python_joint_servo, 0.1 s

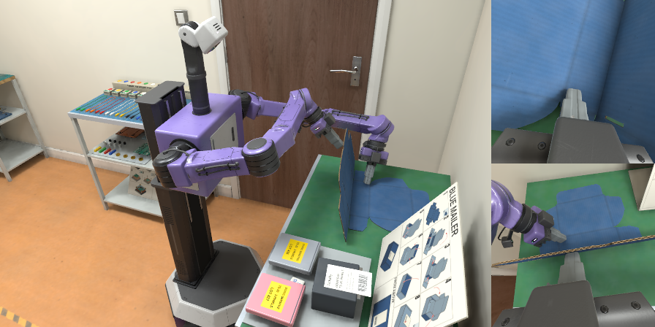R joints 103 -3 94 88 -83 -110 120, 504 145 977, 66 6 -75, 10 -100 0, 0. L joints 68 35 120 62 -50 -109 -19, 615 202 800, -7 -48 -87, -96 -19 19, 0. Torso joints 623. Base. Camera 674 -981 1641, -36 75 -55, 92 39 -7
right.servo_j([1.798, -0.050, 1.639, 1.538, -1.451, -1.917, 2.098])
right.gripper.move(0.000)
left.servo_j([1.192, 0.619, 2.093, 1.078, -0.876, -1.897, -0.338])
left.gripper.move(0.000)
torso.move(0.623)
base.move(0.000, 0.000, 0.000)

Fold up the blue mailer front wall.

right.servo_j([1.820, -0.036, 1.581, 1.748, -1.393, -1.977, 2.332])
left.servo_j([1.188, 0.612, 2.092, 1.065, -0.880, -1.896, -0.351])
